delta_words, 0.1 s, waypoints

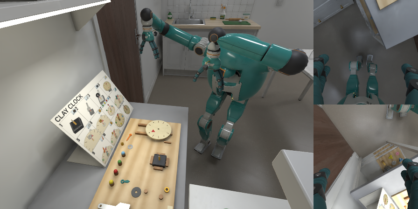R -65 381 1071, 0 100 0, 76 0 -65, 126, tips 0 -75 146, 12 74 147, -12 74 147. L 255 423 726, 0 100 0, -76 0 65, 126, tips 0 75 145, 12 -74 147, -12 -74 147. Base. Camera 645, -2 61 80, 100 3 0

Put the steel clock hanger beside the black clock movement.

R right 0 tipaway 0 L right 0 tipaway 0 B515534430
